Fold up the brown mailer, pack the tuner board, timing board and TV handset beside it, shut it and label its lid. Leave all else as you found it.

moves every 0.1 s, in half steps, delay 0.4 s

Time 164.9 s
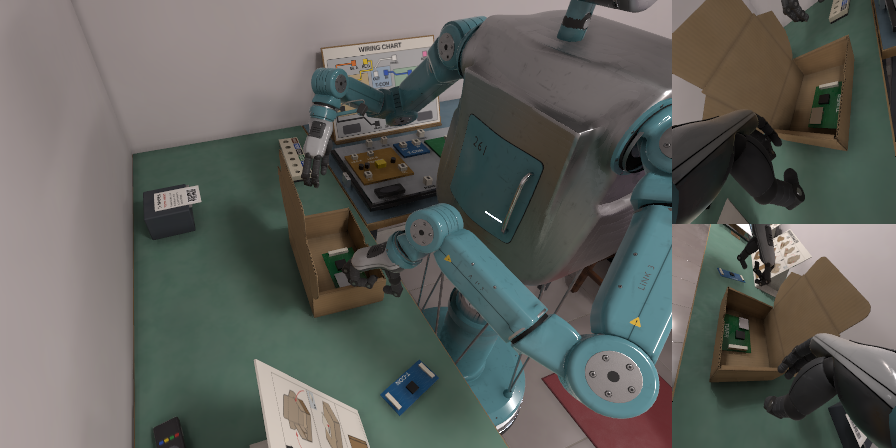C543 R493646450500600500461500408040t515520624i521574625m504575625e550629513 L523656364508599490596490473021t516478606i516426608m506457575e590619306

L538540424484434502500t500496499i501504498m500500499e532516504
L538544426486436502500t500491497i501509496m500500497e530514504
L532540440488448502500t500501500i500501500m500500499e524514505
L526532455490460503500t500501501i499497501m500500501
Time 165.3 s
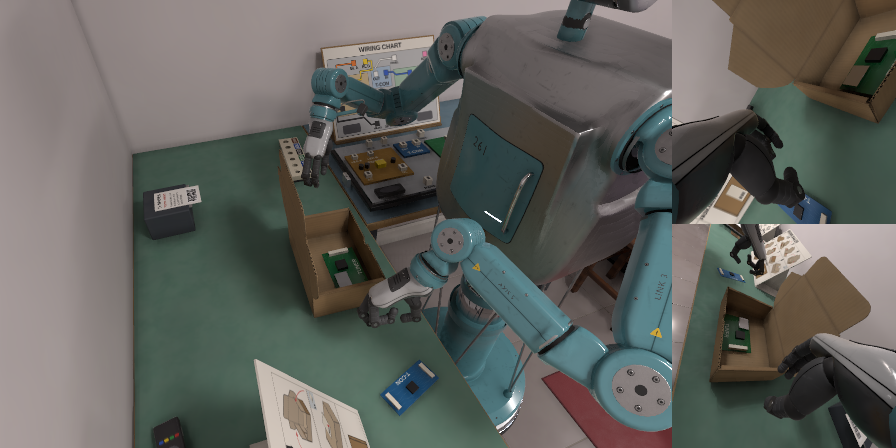C543 R493646450500600500461500408040t515520624i521574625m504575625e550629513 L531662348511598485598493520019t517478606i517430608m506457574e598623306

L514518474492478501500t500504502
hold
hold
hold
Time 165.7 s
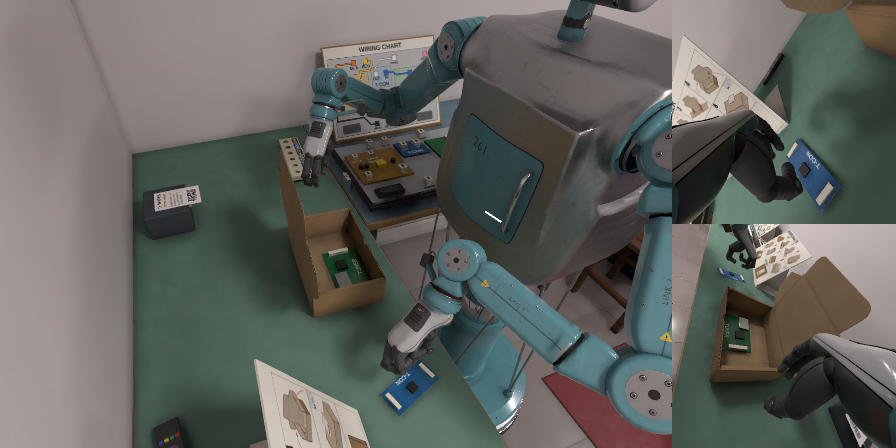C543 R493646450500600500461500408040t515520624i521574625m504575625e550629513 L538670334516597481581499559012t517473605i518435606m506457573e604626307

hold
hold
hold
hold
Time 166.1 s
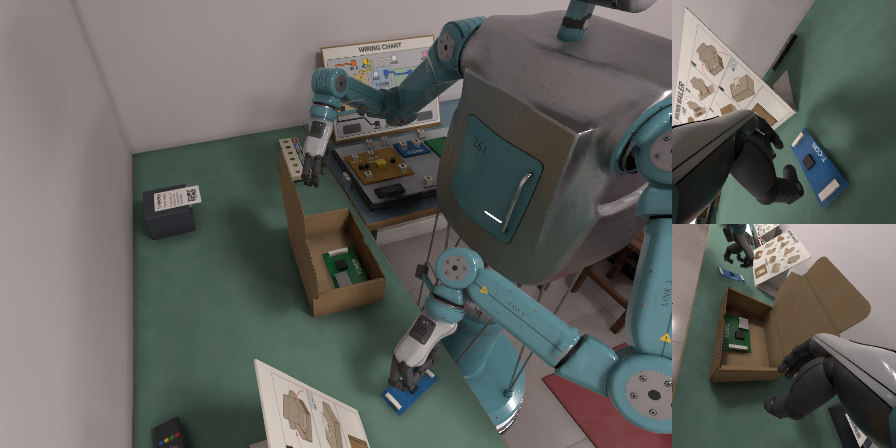C543 R493645450500600500461500408040t515520624i521574625m504575625e550629513 L539671332517596480577500564017t517476607i517431607m506457574e604626307

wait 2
L500520502502500500500
L497538504
L497548504
L500546502
L500538500
L500526500
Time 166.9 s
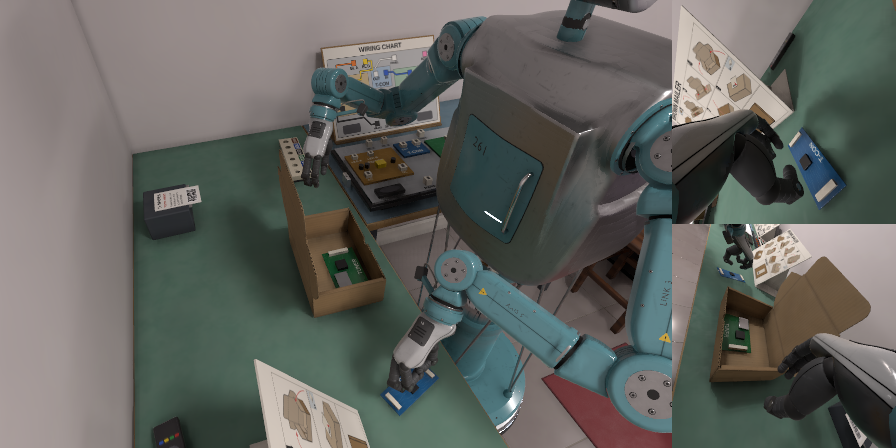C543 R493645450500600500461500408040t515520624i521574625m504575625e550629513 L539675332517597480577500564017t517476607i517431607m506457574e605627308

L500514502
hold
L502508500i500500501
hold
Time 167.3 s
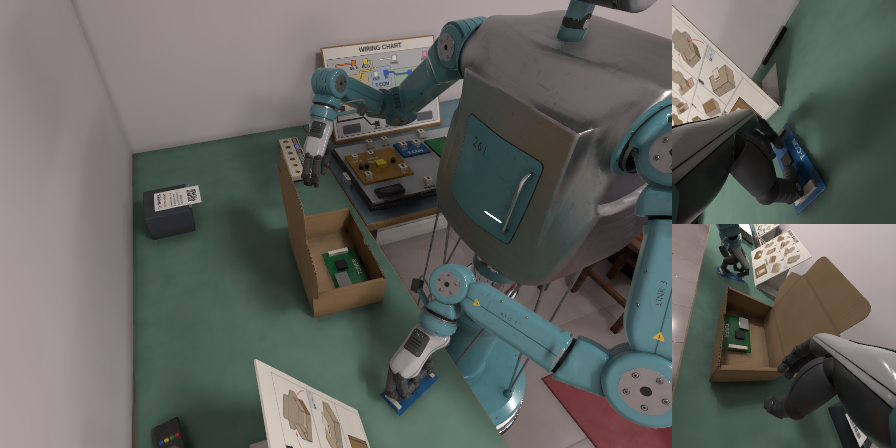C543 R493645450500600500461500408040t515520624i521574625m504575625e550629513 L538683332517597480577500564017t517476607i517431607m506457574e606629310

hold
Lt501495500i500504501
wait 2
Li501504501
Lt501498500i501504501
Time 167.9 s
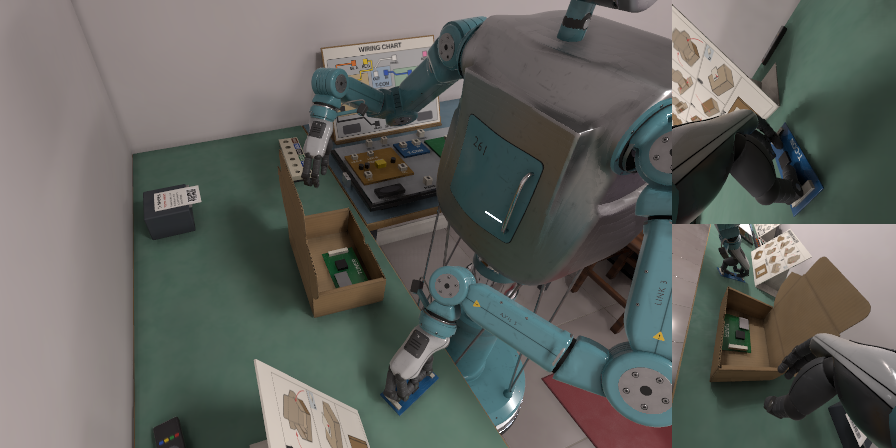C543 R493646450500600500461500408040t515520624i521574625m504575625e550629513 L538683332516597480577501564017t517476606i517431607m506457574e606629310

Li500504501
Lt500503500i500504501
Li500504501
Li500504501
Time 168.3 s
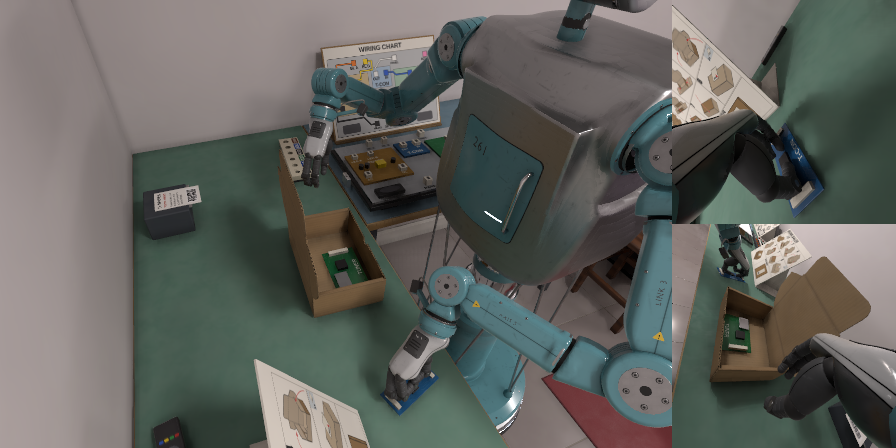C543 R493646450500600500461500408040t515520624i521574625m504575625e550629513 L538683332516597480577500564010t517471606i518436607m506457574e606629310

Li500504501
Li500504501
hold
Lt501500500i500499501
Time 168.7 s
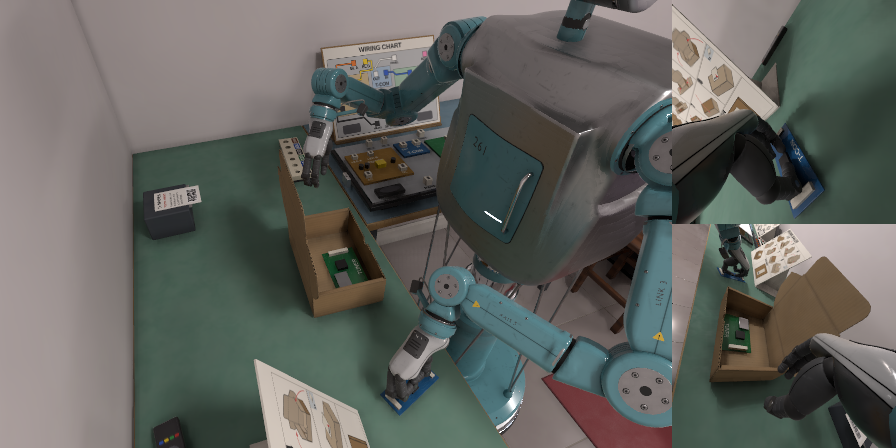C543 R493646450500600500461500408040t515520624i521574625m504575625e550629513 L538683332516597480577501564009t517473606i518441607m506457574e606629310

Lt500497499i500501499m500500499
Lt501495499i501503499m500500497
Lt501495499i501504499
Lt501495499i501505499m500500497
Lm500500497
Lt500497498m500500497
Lm500500497
hold
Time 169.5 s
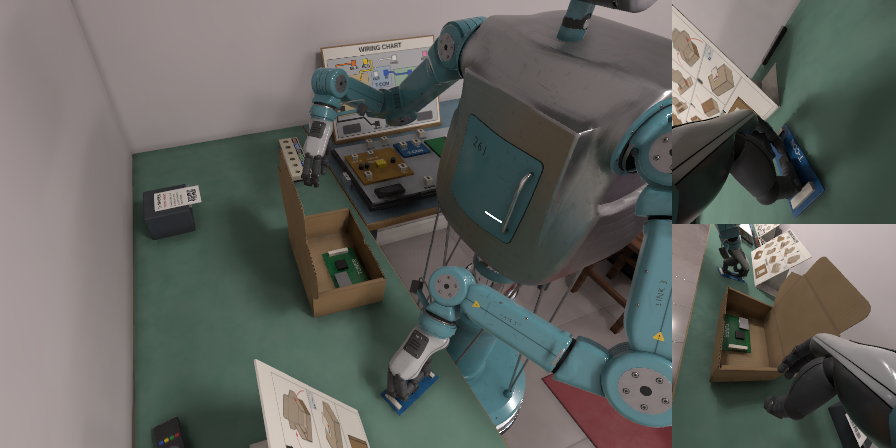C543 R493645450500600500461500408040t515520624i521574625m504575625e550629513 L538683332516597480577501564006t517470606i519441607m506457572e606629310

Lm500500497
L502506500
L502502500
L502496500m500500497
L502490500
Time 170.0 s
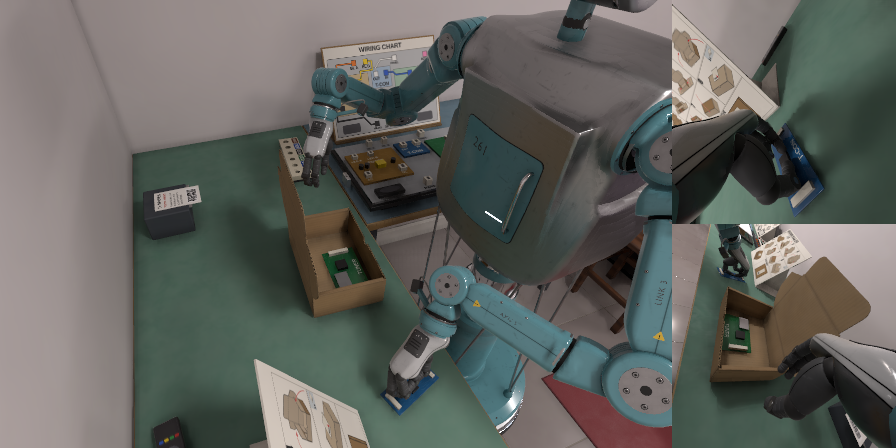C543 R493645450500600500461500408040t515520624i521574625m504575625e550629513 L538683332516597480577501564006t517470607i519441607m507456567e606629310

L500480500t500499498m500499498
L500472500t500501499i501504498e493490491
L500464500i500504498m500499501e491488489
L500458498m500500502
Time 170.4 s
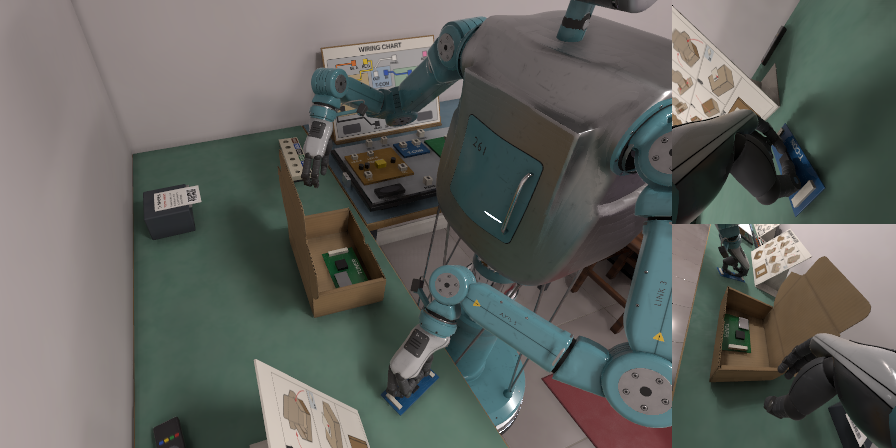C543 R493646450500600500461500408040t515520624i521574625m504575625e550629513 L539682333517597480577500564006t518470607i519441608m507456564e606629310

L500454498i500502499m500500503
L500456500
L500468500
L500484500t499498499i500504499
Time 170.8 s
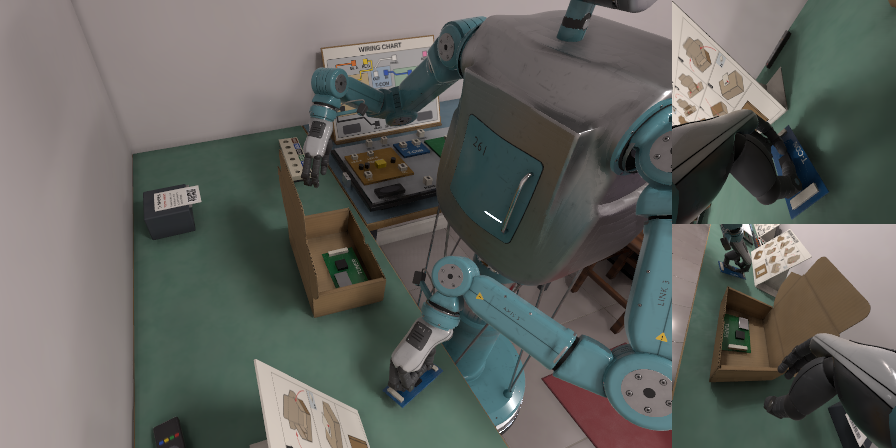C543 R493645450500600500461500408040t515520624i521574625m504575625e550629513 L539675332516597480577500564007t518471607i518442608m507455564e604627308

hold
hold
hold
hold
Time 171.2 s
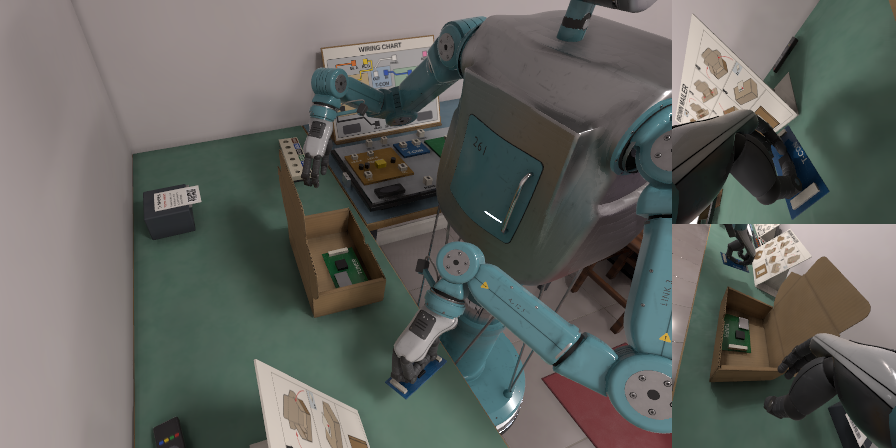C543 R493645450500600500461500408040t515520624i521574625m504575625e550629513 L539668332516597480577500564007t518471606i518442608m507456566e603626307

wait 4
L487494520500516500500
L472488543500534500500
L464482558500546500500
L461482565500554500500e466488501
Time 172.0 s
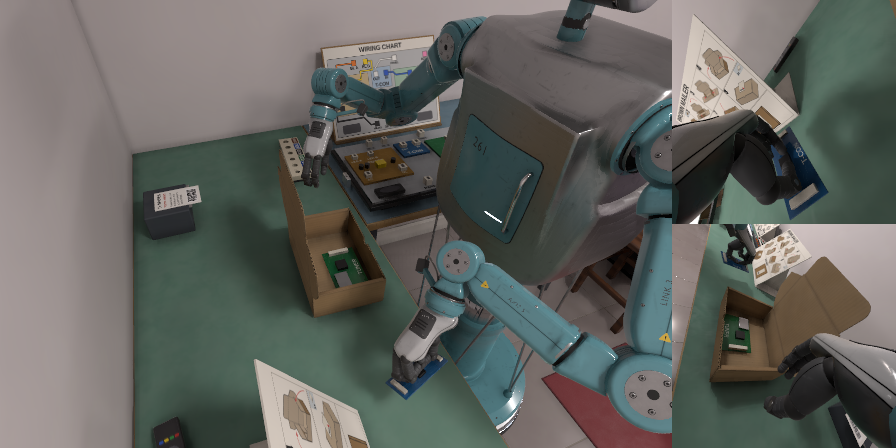C543 R493645450500600500461500408040t515520624i521574625m504575625e550629513 L539668332517597480577500564007t517471607i518442609m507456566e603626307

L458482569502558502500e464486499
L459484567502558500500i501504497e467486502
L459488567502558500500t500498499i501505497e467488504
L459488565502556500500t500497498i501506496m500500499e467486504
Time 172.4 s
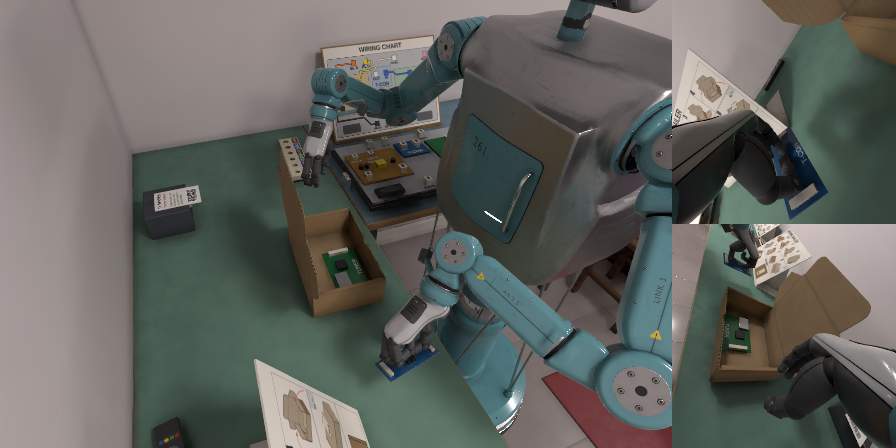C543 R493645450500600500461500408040t515520624i521574625m504575625e550629513 L533665342511597476591500542007t517471607i518442609m507456566e597625308

L461490565502556500500t500496498m500500498e465486503
L459492565500558502500i501507496m500500497e463482505
L459494565500558502500t500495497
L457494563502558500500
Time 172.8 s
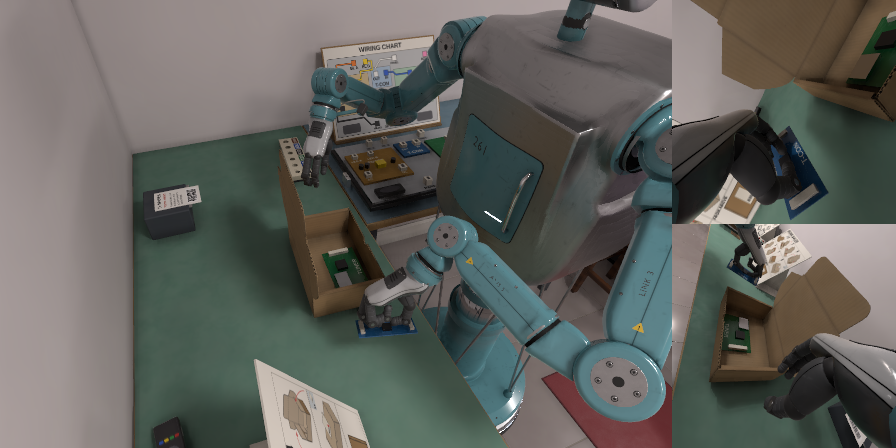C543 R493646450500600500461500408040t515520624i521574625m504575625e550629513 L524662356500597474600500501007t517471607i518442608m507456566e590622309

L455496563502558500500
L453496564502556500500m500499499
L451496566502556500500
L449496566502558500500
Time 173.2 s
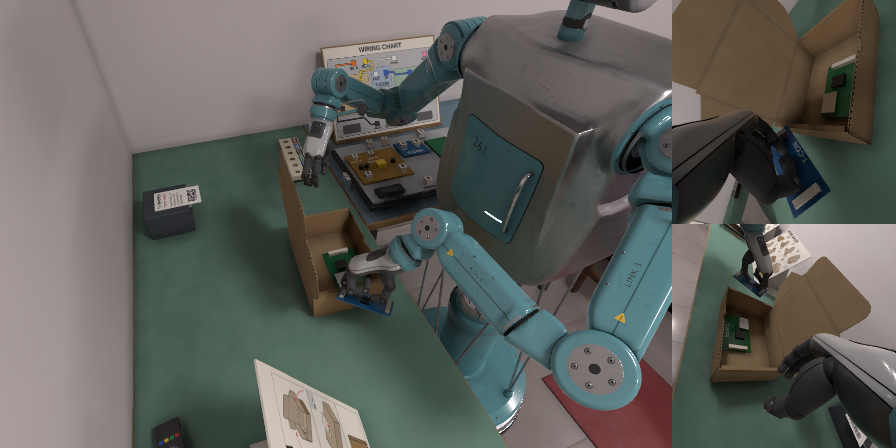C543 R493645450500600500461500408040t515520624i521574625m504575625e550629513 L515660370489596476591500459006t518470608i518442608m507456563e581618311

L445498563502558500500
L445500561502556500500
L450500554502548500500
L460498543502536500500
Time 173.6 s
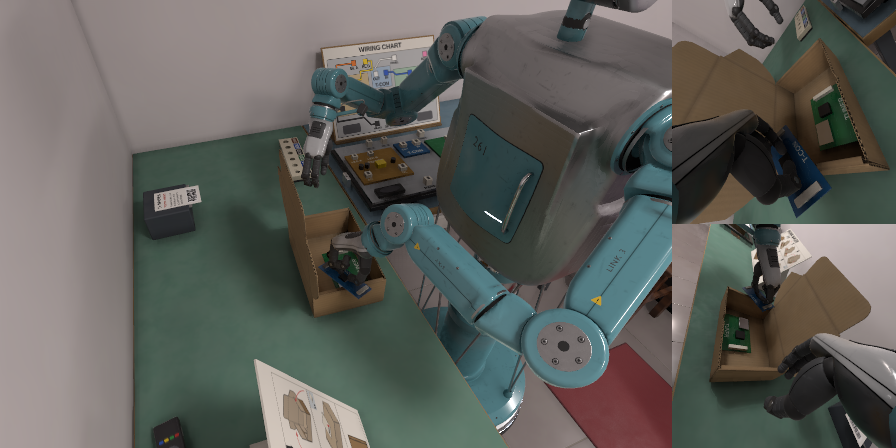C543 R493645450500600500461500408040t515520624i521574625m504575625e550629513 L504660384481597482567500426006t518470608i518442608m507455563e570613317

L479498523500520500500
hold
L500500500t498497496i501507496
L500500500502500502500t498499497i501505497m500500501
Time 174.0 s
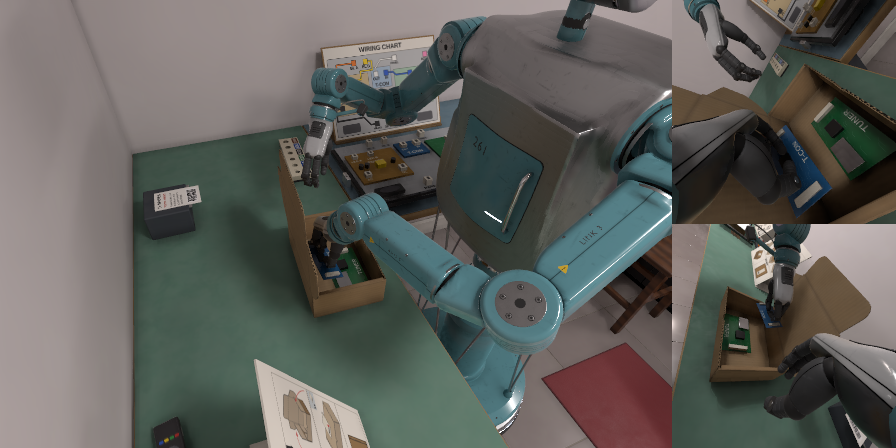C543 R493646450500600500461500408040t515520624i521574625m504575625e550629513 L493660397476597491535500406007t518470608i518442608m507455562e559607327

Li501504498m500501502
L500500500500500500500t499499498m500501503
Lm500501503
hold
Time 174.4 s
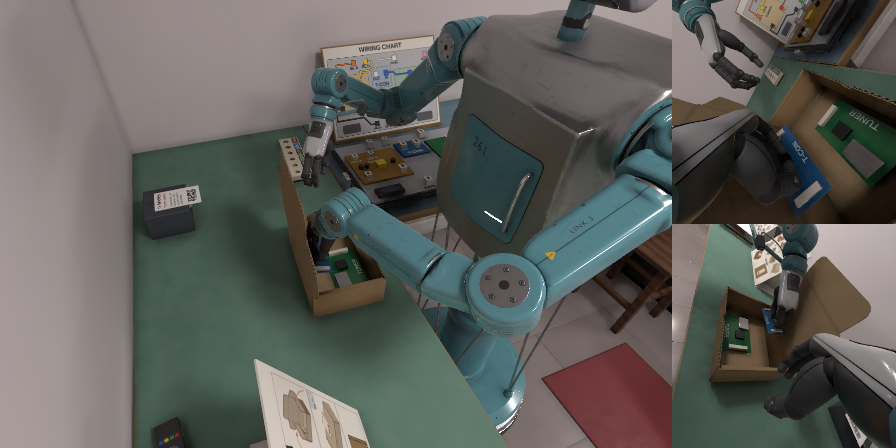C543 R493645450500600500461500408040t515520624i521574625m504575625e550629513 L491660399475597493529500404007t518470608i518442608m507455562e558606328

hold
hold
hold
L500524500
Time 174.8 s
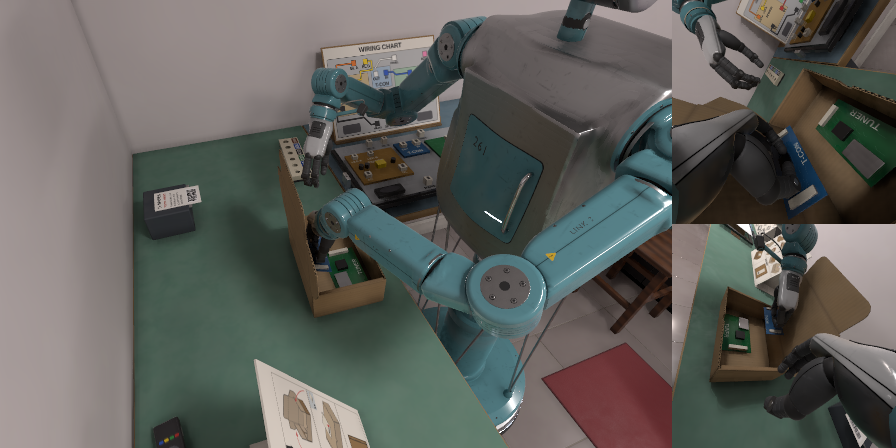C543 R493646450500600500461500408040t515520624i521574625m504575625e550629513 L491660399475597493529500404007t517471607i519442608m506456566e558606328

L498550500
L498568500
L500574500
L502566500i501505498m500500501e505522521
L500552502i501505497m499500500
L498538500t500497499i501506497m500500499
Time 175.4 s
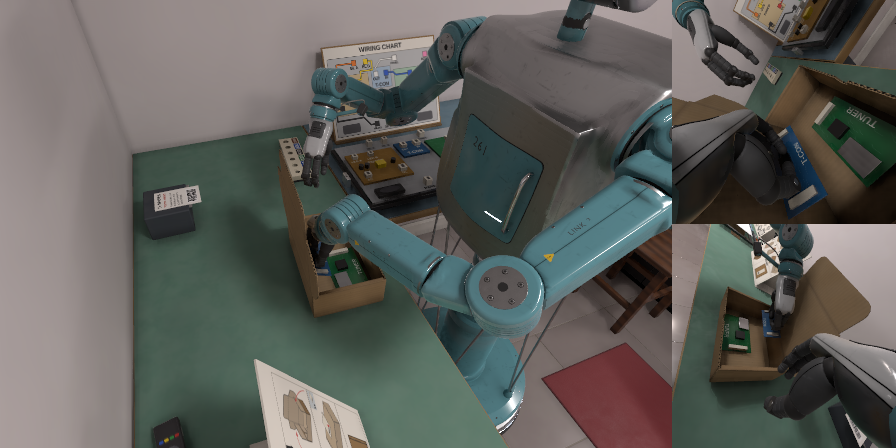C543 R493646450500600500461500408040t515520624i521574625m504575625e550629513 L491666399475597493529500404007t517471607i519442608m506456566e559610330

L500528500t500499499i501504498
L502516500i500504498
Lm500500501
Li500505497m500500501
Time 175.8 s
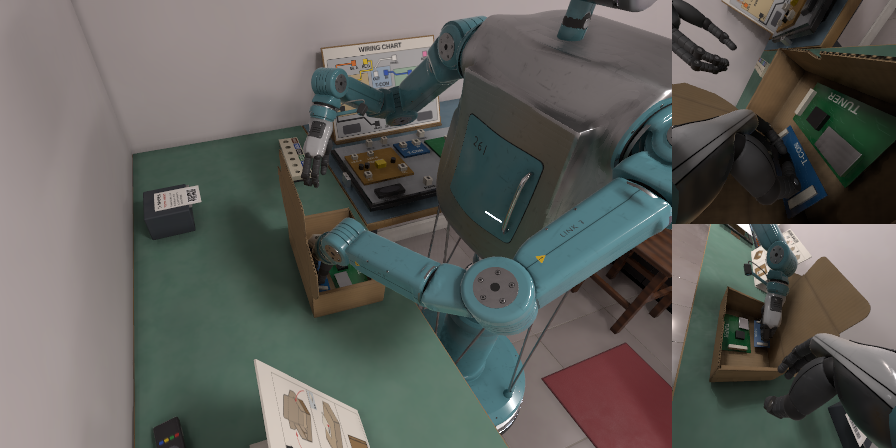C543 R493645450500600500461500408040t515520624i521574625m504575625e550629513 L491679399475597493529500404007t517471607i519442608m506456566e560614335

L500504498t501498499i501506497m500499500
Lt501497499m500500498
Lt501498499i501503498m500500499
Lt500501500i500501500m500501501
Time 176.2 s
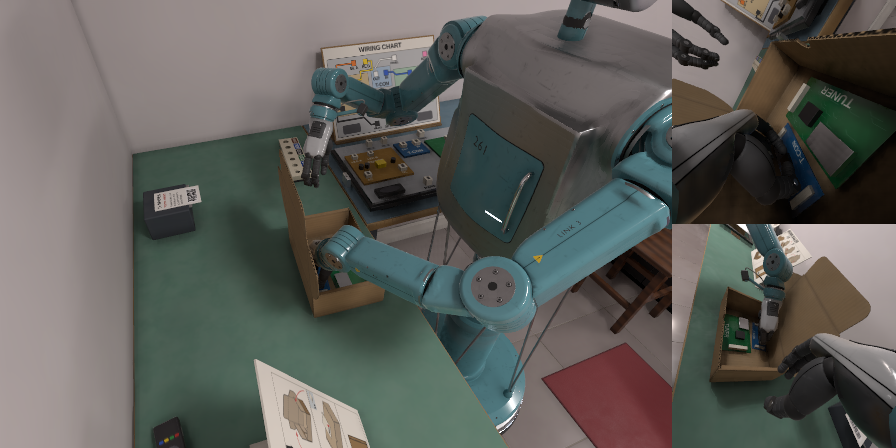C543 R493646450500600500461500408040t515520624i521574625m504575625e550629513 L491682399475597493529501404007t516471607i518442608m506455566e561615335

Lt500502500i500499500
Lt500503500i500498500m500500501
Lt500503501i500497500
Lt499503500i499496500
Lt499507500i498487500m500500503
Lt500507500i498486500m500501505
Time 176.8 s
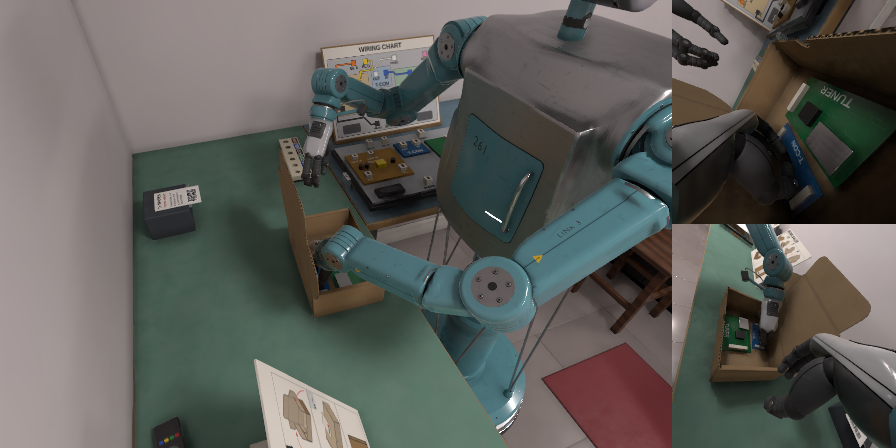C543 R493646450500600500461500408040t515520624i521574625m504575625e550629513 L491682399475597493529500404008t516472607i518441608m506456566e561615335

Lt501505500i498487500m500500506
Li499492500m500500505
Lt501497500i500498500m500500504
Lt501496499i501504499m500500502
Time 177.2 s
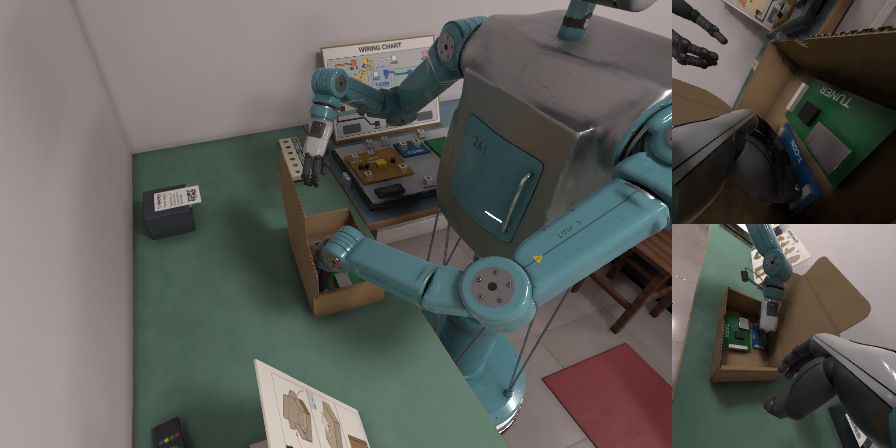C543 R493645450500600500461500408040t515520624i521574625m504575625e550629513 L491682399475597493529500404020t515478607i517431607m506456569e561615335

Lt501492498i502510498m500500498
Lt501488496i502513496
L500494500t501488496i502512496m500500497
L500480500i501508498m500500497
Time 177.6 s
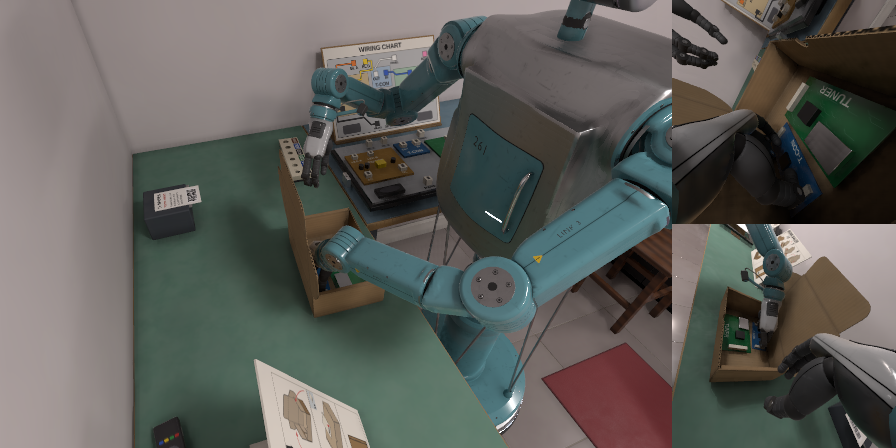C543 R493645450500600500461500408040t515520624i521574625m504575625e550629513 L491682399475597493529500404022t516478607i516425607m506457574e561615335

L500460500t500508503i499493504m500500502
L500442500m500500502
L500428500i498491503
L498416500m500500502
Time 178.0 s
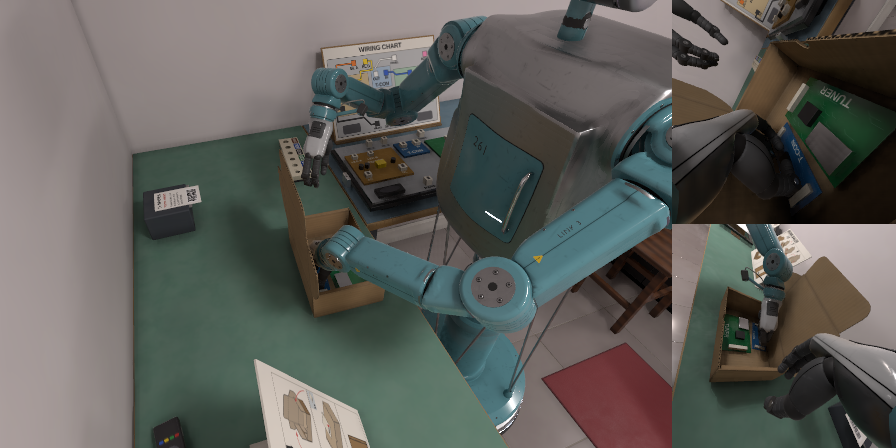C543 R493646450500600500461500408040t515520624i521574625m504575625e550629513 L491680399475597493529500404003t517466603i519439603m506456571e560614334

L500420500
L500436500e488466482
L500460500
L500482500
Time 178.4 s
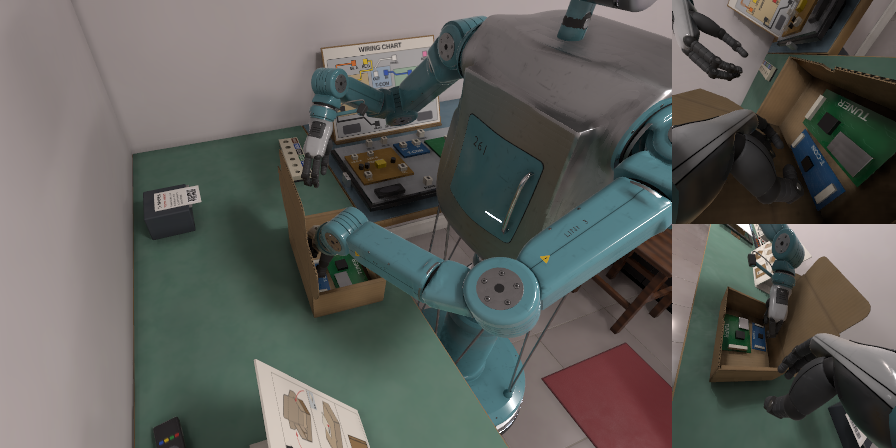C543 R493645450500600500461500408040t515520624i521574625m504575625e550629513 L491666399475597493529500404018t517476607i517430607m506457573e559609330

hold
hold
hold
hold
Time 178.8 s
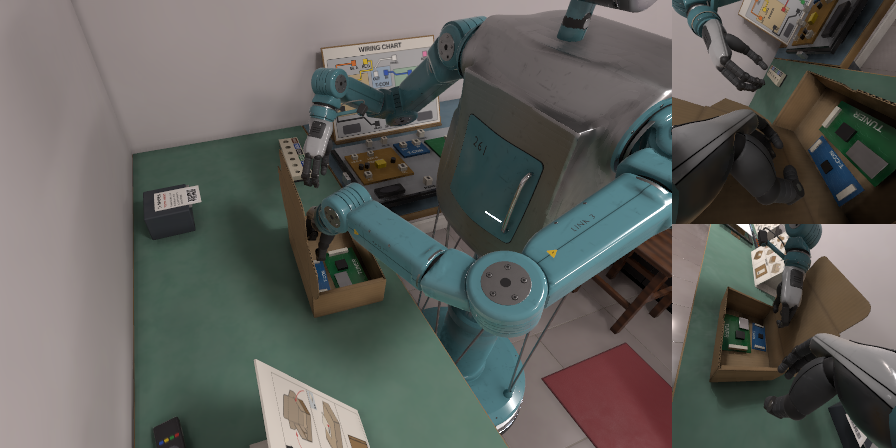C543 R493646450500600500461500408040t515520624i521574625m504575625e550629513 L491656399475597493529500404018t517476607i517430607m506457574e557604327

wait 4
Lt500502503i500497505m500500503
Lt500510512i500487514m499499518
Lt500522517i501474517m498480541
Lt499530513i504471511m498450546
Lt499526505i505481504m499440533
Lt499516500m500454512
Lt499507499i502496499m500479500
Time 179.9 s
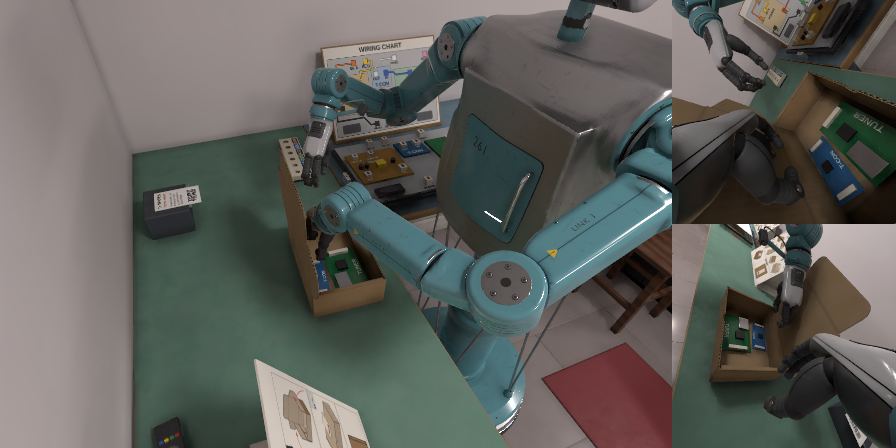C543 R493645450500600500461500408040t515520624i521574625m504575625e550629513 L491656399475597493529500404027t517482614i516422617m506457584e557604327

Lm500492499
Lm500497500
Li500499500
hold
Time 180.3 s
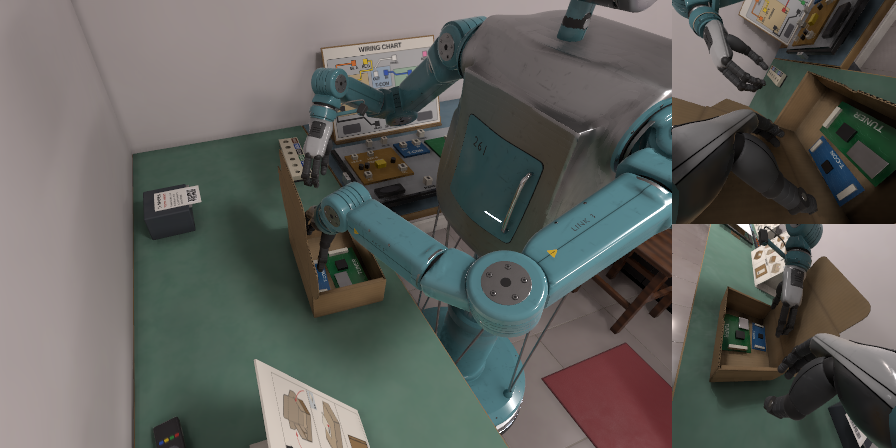C543 R493645450500600500461500408040t515520624i521574625m504575625e550629513 L491656399475597493529500404096t516511623i521397625m504398626e557604327

hold
hold
L517496482502494500500t499489501i500510501m500506500
L534490460502484500500t500484501i500515501m500511500
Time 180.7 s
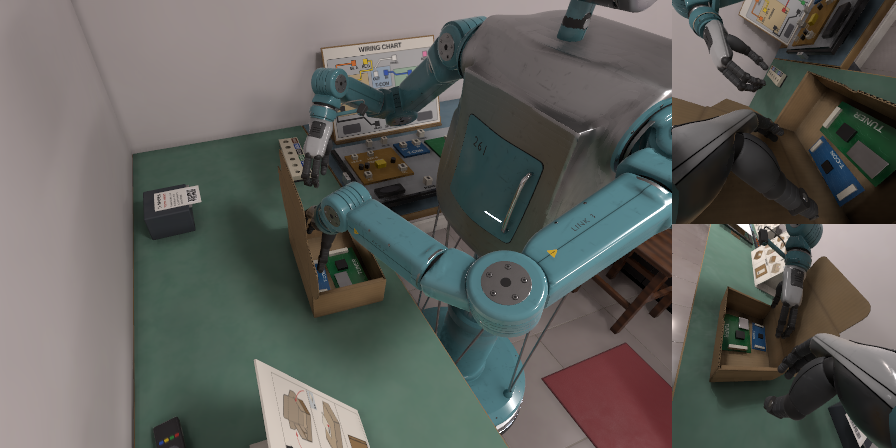C543 R493645450500600500461500408040t515520624i521574625m504575625e550629513 L491656399475597493529500404096t516512623i522394624m504393625e557604327

L551486434504474499500t500484501i500514501m500512500
L563482422506468499500t500487500i500512500m500512500
L566476414508462499500t500493500i500505500m500512500
L562472412508458499500t500494500i500504500m500512500
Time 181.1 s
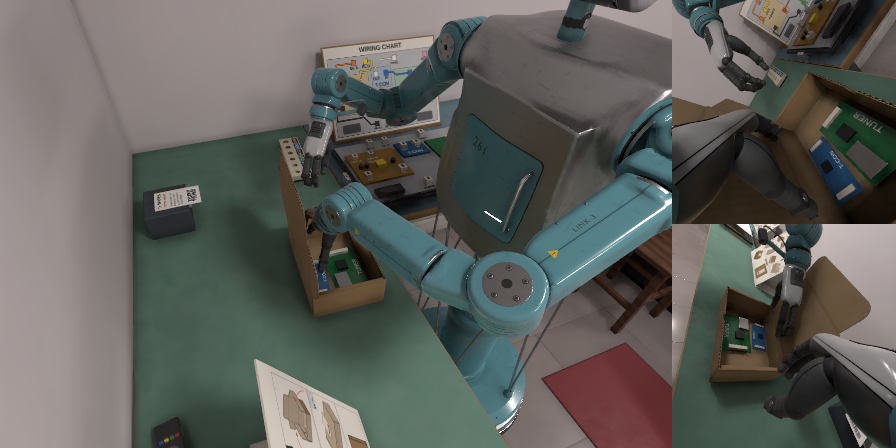C543 R493646450500600500461500408040t515520624i521574625m504575625e550629513 L493656396475597493532501405094t515507624i521400625m504396625e560605322

L555468408508452499500t500496500i500504500m500505500
L547466405508448499500t500499500i500501500m500499500
L531464405510442497500t500492500i500505500m500501500
L513464407510438497500t500499500i500502500m500502500
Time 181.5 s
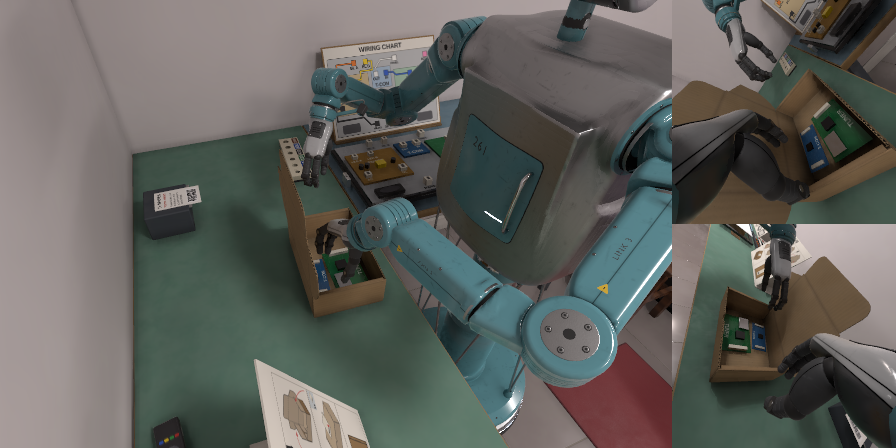C543 R493645450500600500461500408040t515520624i521574625m504575625e550629513 L506651379477597492555506416064t515492624i521413625m504412625e577606305

L485470415510436497500t500495500i500504500
L462480422510436499500t500503500i499500500m500502500e503496496
L437492431512436500500i500499500
L417500438510438499500i500499500
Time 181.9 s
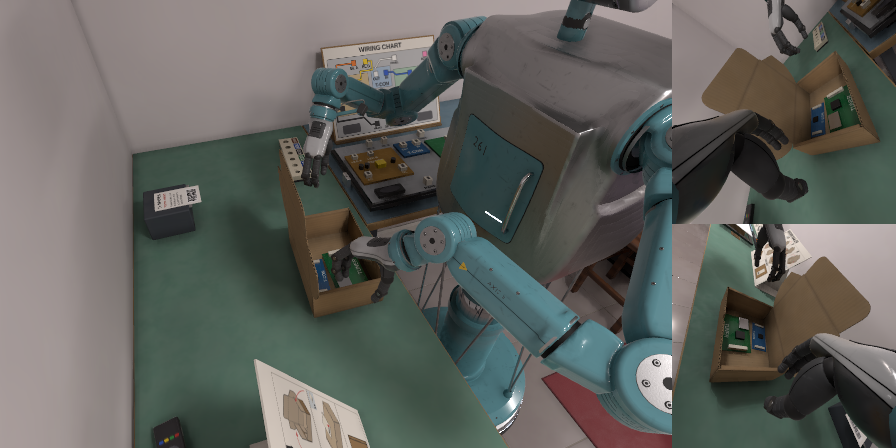C543 R493645450500600500461500408040t515520624i521574625m504575625e550629513 L515643359481598491583510445056t515487624i521417626m504415625e592605295

L404512447510444499500
L397522456508450501500
L394530464506456501500
L395534468506460501500e425504561
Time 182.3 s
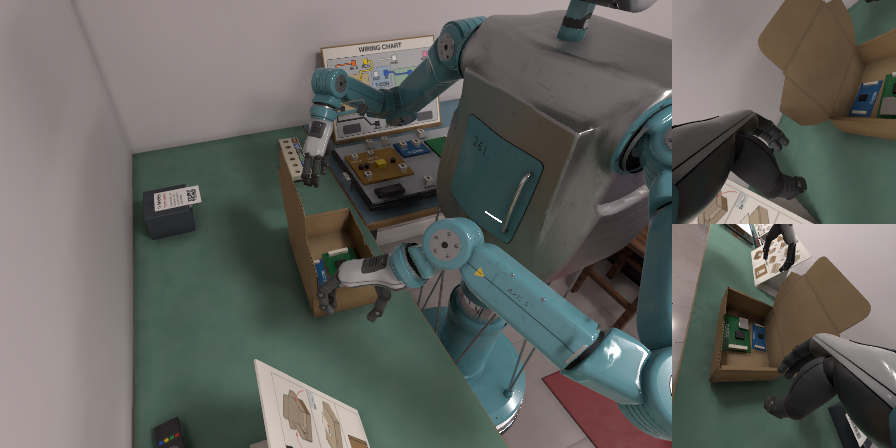C543 R493645450500600500461500408040t515520624i521574625m504575625e550629513 L505640343487599492599513490055t515488624i521418626m504418625e589606297

L397538472506464501500e425496565
L401540475504470501500
L418534483502476502500
L441524488502484502500
